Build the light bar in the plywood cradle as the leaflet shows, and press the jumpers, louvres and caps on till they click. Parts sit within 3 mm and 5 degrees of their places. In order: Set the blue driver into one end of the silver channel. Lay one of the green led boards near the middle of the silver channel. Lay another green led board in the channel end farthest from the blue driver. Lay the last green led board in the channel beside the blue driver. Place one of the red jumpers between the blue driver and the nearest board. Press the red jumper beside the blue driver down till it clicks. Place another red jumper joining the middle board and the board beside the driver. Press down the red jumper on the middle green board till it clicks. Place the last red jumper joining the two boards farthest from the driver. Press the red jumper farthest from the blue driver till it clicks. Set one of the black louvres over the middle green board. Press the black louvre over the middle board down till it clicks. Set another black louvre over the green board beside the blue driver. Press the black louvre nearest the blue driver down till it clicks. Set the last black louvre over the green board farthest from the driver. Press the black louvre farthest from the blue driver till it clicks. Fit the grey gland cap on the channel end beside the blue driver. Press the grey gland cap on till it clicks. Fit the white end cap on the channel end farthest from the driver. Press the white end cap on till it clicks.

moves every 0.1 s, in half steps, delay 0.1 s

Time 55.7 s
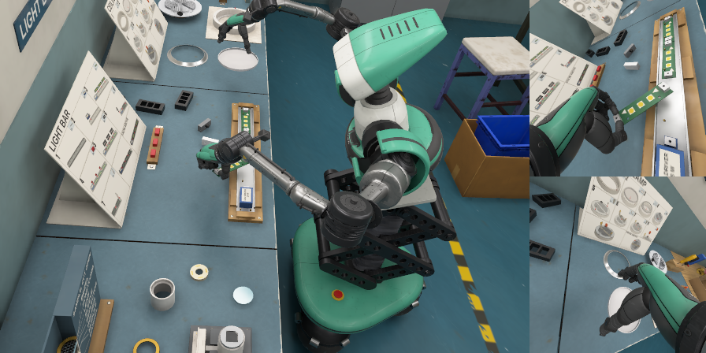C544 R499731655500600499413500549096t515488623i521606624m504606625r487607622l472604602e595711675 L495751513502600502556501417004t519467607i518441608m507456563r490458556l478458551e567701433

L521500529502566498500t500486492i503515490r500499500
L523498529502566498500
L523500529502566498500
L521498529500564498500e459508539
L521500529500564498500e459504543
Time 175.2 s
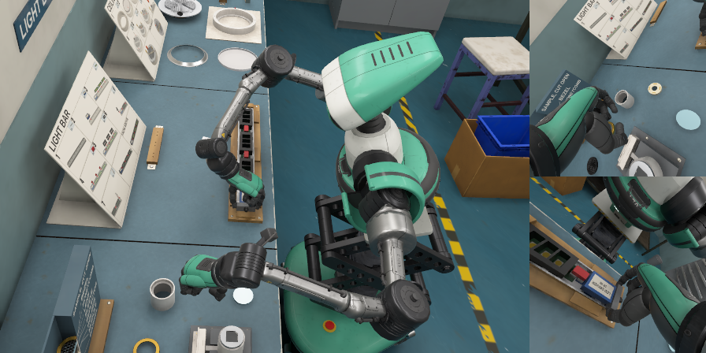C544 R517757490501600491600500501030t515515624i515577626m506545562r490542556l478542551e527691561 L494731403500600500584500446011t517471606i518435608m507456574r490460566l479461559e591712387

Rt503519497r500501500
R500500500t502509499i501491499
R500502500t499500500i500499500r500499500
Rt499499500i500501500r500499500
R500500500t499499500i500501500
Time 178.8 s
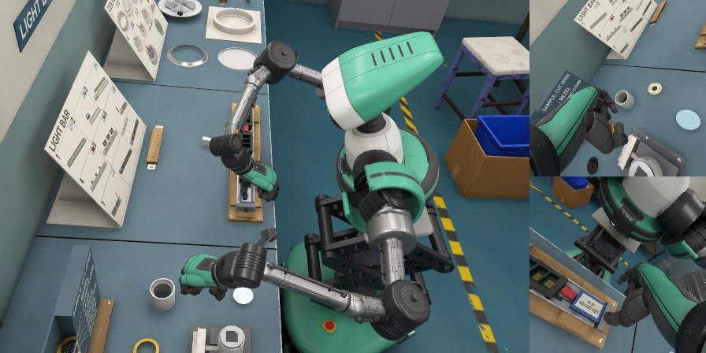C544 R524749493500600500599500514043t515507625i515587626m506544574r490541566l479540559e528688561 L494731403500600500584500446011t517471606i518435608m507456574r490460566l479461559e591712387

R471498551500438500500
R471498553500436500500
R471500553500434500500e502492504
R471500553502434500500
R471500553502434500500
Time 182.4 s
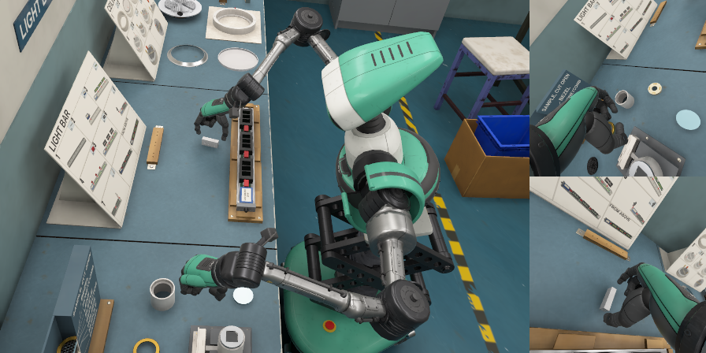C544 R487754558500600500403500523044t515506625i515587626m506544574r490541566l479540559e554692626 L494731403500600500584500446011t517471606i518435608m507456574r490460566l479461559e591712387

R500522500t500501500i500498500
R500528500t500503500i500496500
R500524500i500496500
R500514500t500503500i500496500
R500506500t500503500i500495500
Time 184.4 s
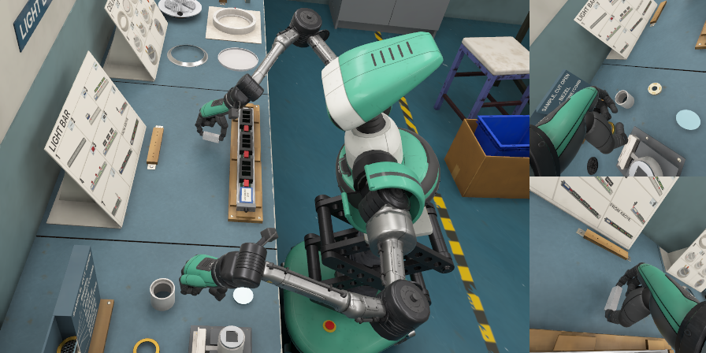C544 R487754558500600500403500523031t515513624i515575625m506544566r490541559l479540553e554692626 L494731403500600500584500446011t517471606i518435608m507456574r490460566l479461559e591712387

R502472502t501519497m500500497r500501498l500501498
R500474500e506484498
R500484500m500501498r500501498l500501499e504488498
hold
hold
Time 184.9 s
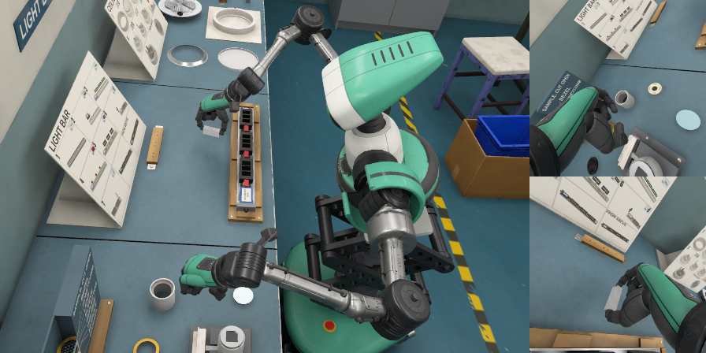C544 R487749558500600500403500523031t515513624i515575625m506545563r490542557l478541551e555690626 L494731403500600500584500446011t517471606i518435608m507456574r490460566l479461559e591712387

R500498500
hold
R500498500 B497494500
B491484500
R502500504498500500500 B484472500
B478463500
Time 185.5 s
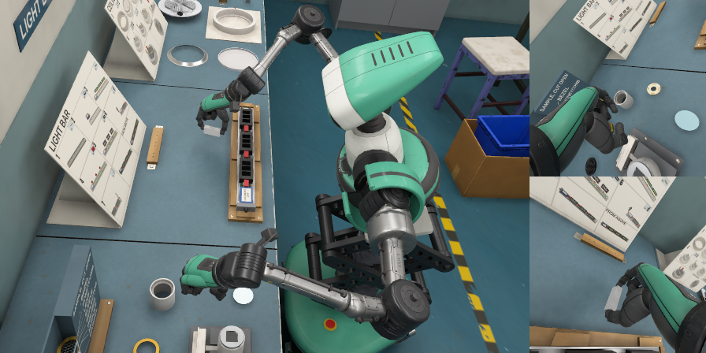C544 R488749561500600501403500523032t515513624i515575625m506545563r490542556l478541551e558690632 L496732406500600500584500446011t517471606i518435608m507456574r490460566l479461559e594712393

B475457500
B474455500
B475457500
B478462500
B483470500
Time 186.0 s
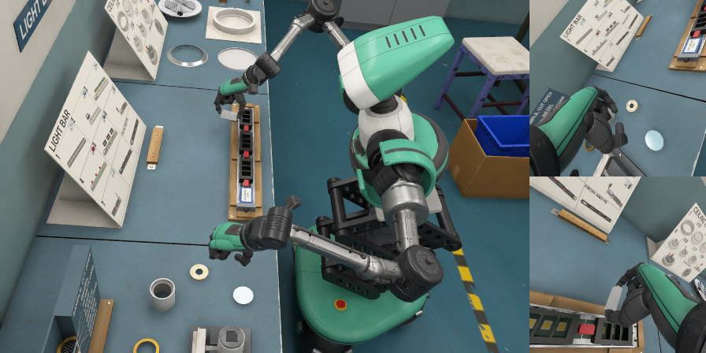C544 R500749583500600500403500523032t515513624i515575625m506545563r490542556l478541551e568690650 L508731428500600500584500446011t517471606i518435608m507456574r490460566l479461559e604712411

B489480499
B495491499
hold
hold
hold
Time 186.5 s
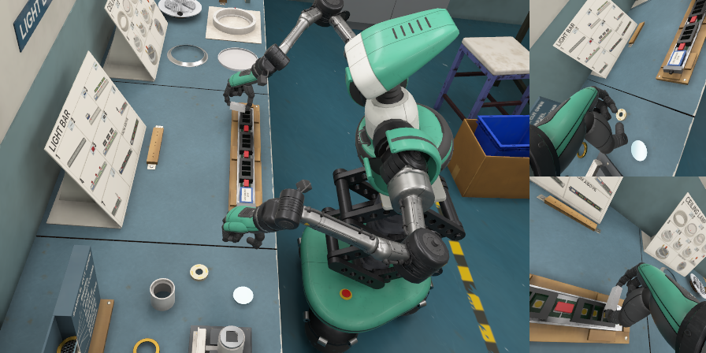C544 R506749592500600499403500523032t515513624i515575625m506545563r490542556l478541551e574690660 L513731437500600500584500445011t517471606i518435608m507456574r490460566l479461559e609712420

hold
hold
hold
hold
R506496510500494500500
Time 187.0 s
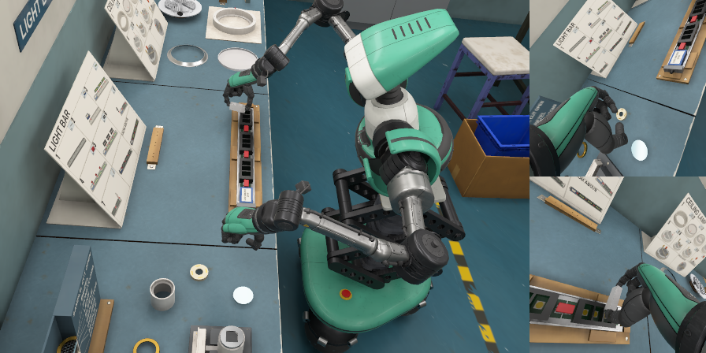C544 R505749592500600500403500523032t515513624i515575625m506545563r490542556l478541551e574690660 L512731437500600500584500445011t517471606i518435608m507456574r490460566l479461559e609712420

R516492524502488500500
R525492542502476500500
R531498553502468498500
R529508548502472498500e561554545
R521516536502480500500t500518497r499501500e548544531
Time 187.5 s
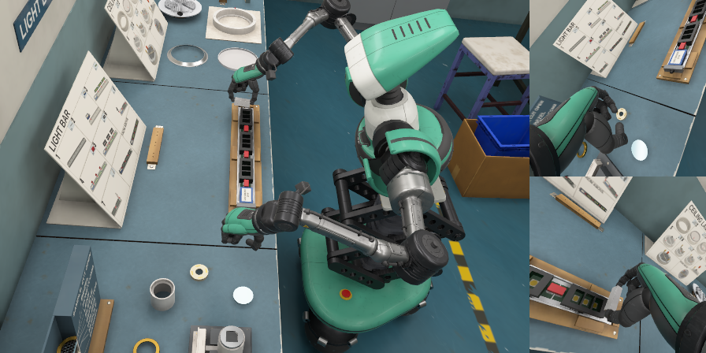C544 R510748600500600501400500508032t515513624i515575625m506545563r490542556l478541551e584696668 L512731437500600500584500445011t517471606i518435608m507456574r490460566l479461559e609712420

R512518518502488500500e526528516
R504514506
R500508500
hold
hold
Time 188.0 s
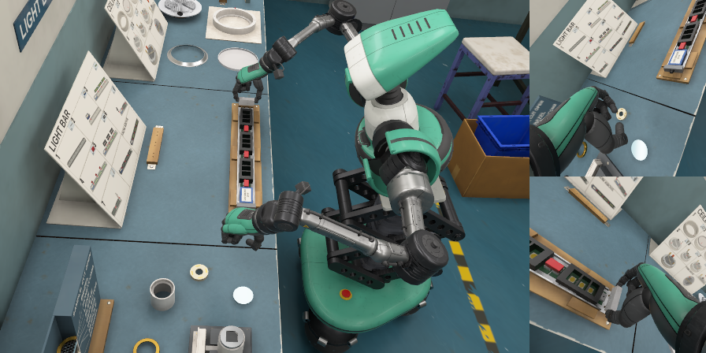C544 R513752605500600502400500498032t514513624i515575625m506545563r490543556l478541551e590703672 L512731437500600500584500445011t517471606i518435608m507456574r490460566l479461559e609712420

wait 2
R500502500500502500500
R500504502496504500500
R502506502
R502508502498502500500
R500510500
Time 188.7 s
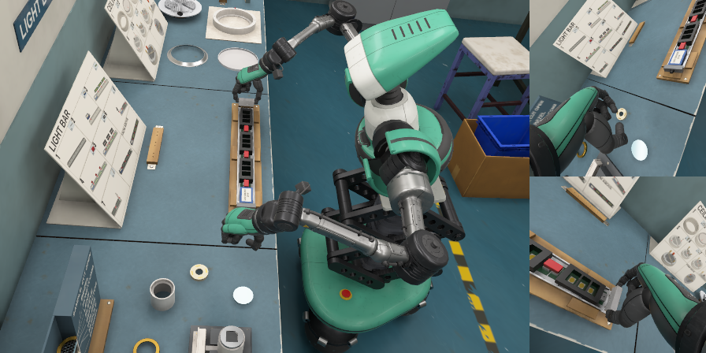C544 R513753605501600501400501500032t514513624i515575625m506545563r490543556l478541551e590704672 L512731437500600500584500445011t517471606i518435608m507456574r490460566l479461559e609712420

R500510500
R500508500
R500506500
R500504500
R500504498
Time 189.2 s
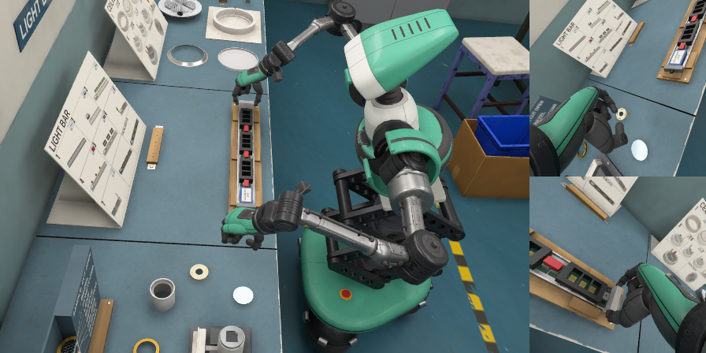C544 R513755605501600501400501500032t514513624i515575625m506545563r490543556l478541551e590704672 L512731437500600500584500445011t517471606i518435608m507456574r490460566l479461559e609712420

R502504498t502519498
R502504498
R500506500
R500506500
R500506500
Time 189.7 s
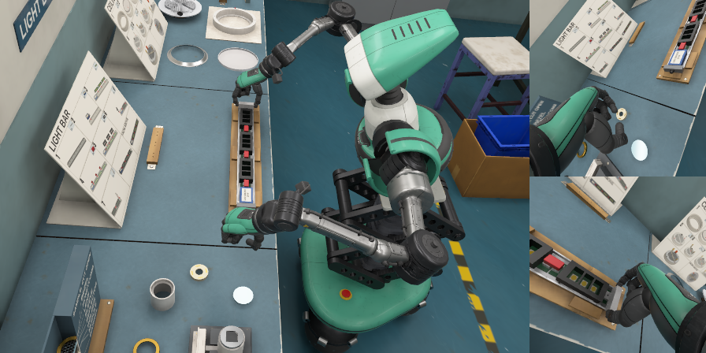C544 R513756605501600501400501500032t514513624i515574625m506545563r490543556l478541551e590704672 L512731437500600500584500445011t517471606i518435608m507456574r490460566l479461559e609712420

R500500500
hold
hold
hold
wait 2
Rt501511499i501489499
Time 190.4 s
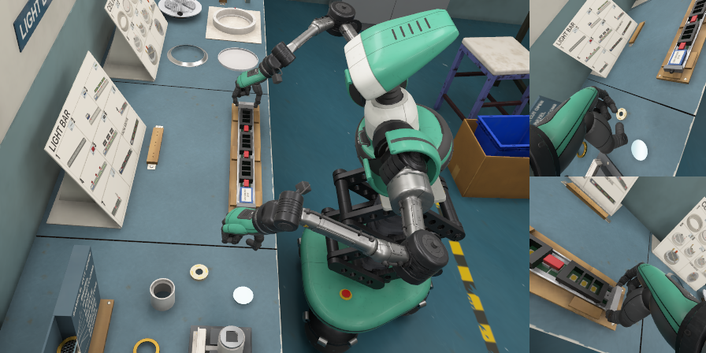C544 R513756605501600501400501500032t514513624i515574625m506545563r490543556l478541551e590704672 L512731437500600500584500445011t517471606i518435608m507456574r490460566l479461559e609712420

R500502500t500502500i500498500
Rt500499500i500501500
R500500500t500499500i500501500
R500498500t500498500i500502500
R500494500t500498500i500502500
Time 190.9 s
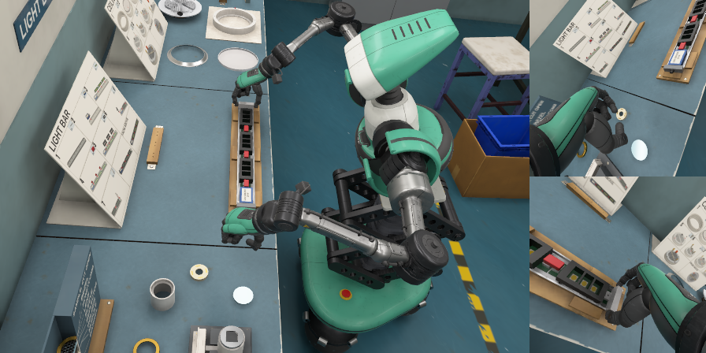C544 R513756605501600501400501500035t513511624i514577625m506545563r490543556l478541551e590705672 L512731437500600500584500445011t517471606i518435608m507456574r490460566l479461559e609712420

R500478500t501494500i501508500m500499503r500499502l500499502
R498464500t501497500m500499506r501497504l500499503
R484474502500498500500t501500500i500505500r500498506l501497504
R468492501m500500506r500499504l501499505
R460502501500498500500m500500506
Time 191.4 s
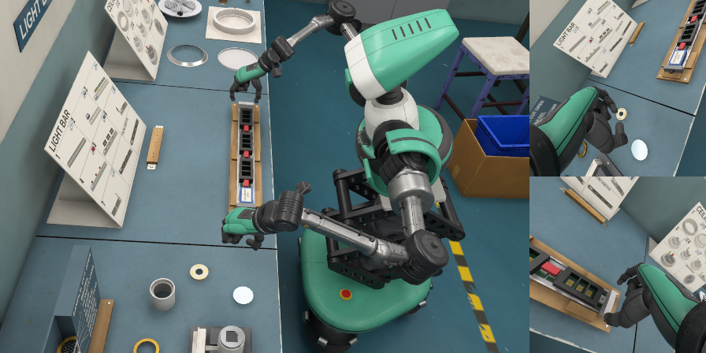C544 R509751605501600501400501500041t514508624i515584625m506544569r490540562l479539556e588703671 L513731437500600500584500445011t517471606i518435608m507456574r490460566l479461559e609712420

R464504501498498502500r500500502l500501503
R478506502r500500502l500500502
R494510502500498500500r500500502
R500514500r500500502
R500516500r500500502
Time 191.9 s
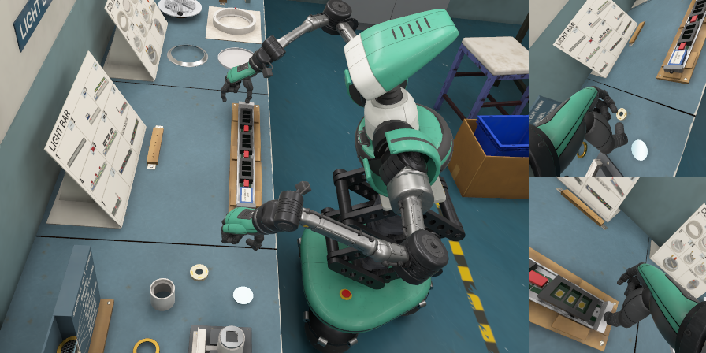C544 R504753605500600500400500498041t515508624i515584625m506544574r490540564l478539559e586702670 L512731437500600500584500445011t517471606i518435608m507456574r490460566l479461559e609712420

R502520500
R502526502t501502500
R502532502
R502538502
Rt502503501
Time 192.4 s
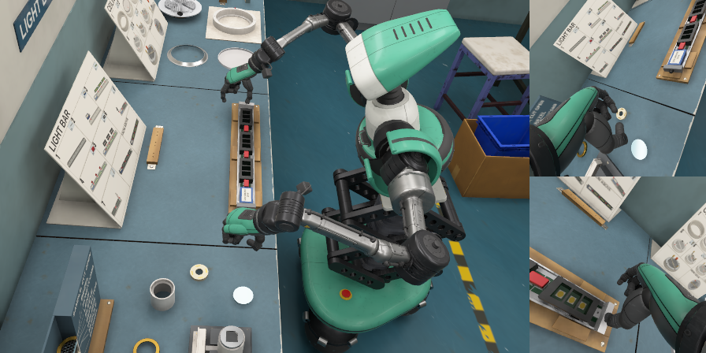C544 R504753605501600500400501498042t513507624i515584625m506544574r490540566l478539559e585702670 L513731437499600500584500445011t517471606i518435608m507456574r490460566l479461559e609712420

R504534504
R504520504t504503502
R502504504t504503502e510500504
R502488504t505503501e512494504
R502474502
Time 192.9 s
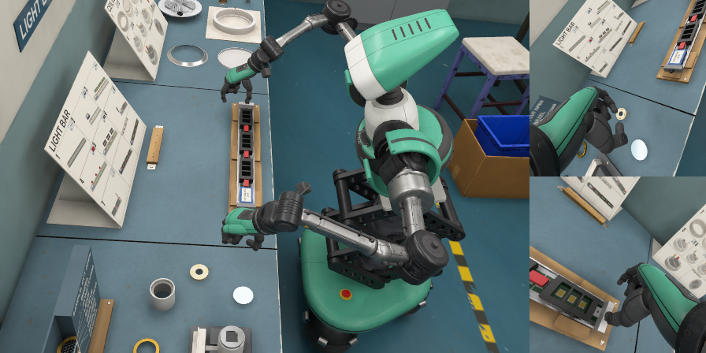C544 R504753605503600500400503498040t514509625i515584625m506544574r490540566l478539559e585702670 L512731437500600500584500445011t517471606i518435608m507456574r490460566l479461559e609713420

R502474500t501500500
Rt498498499
hold
hold
hold
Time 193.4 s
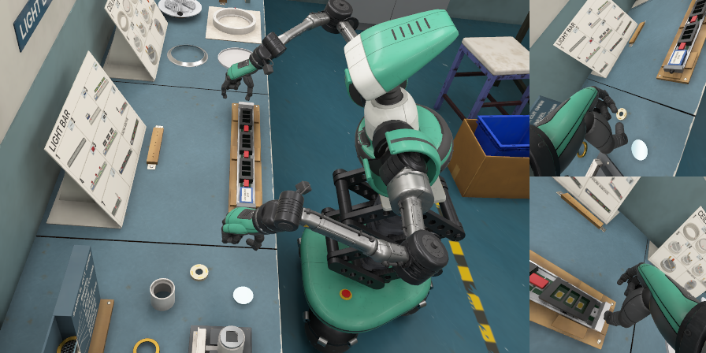C544 R504750605500600500400500498040t516509624i515584625m506544574r490540566l478539559e586701670 L512731437500600500584500445011t517471606i518435608m507456574r490460566l479461559e609713420

hold
R502482500t500495500i501505500
R504462500t500489500i501511500
R518440500t500489500i500511500
R536430501
R552430501
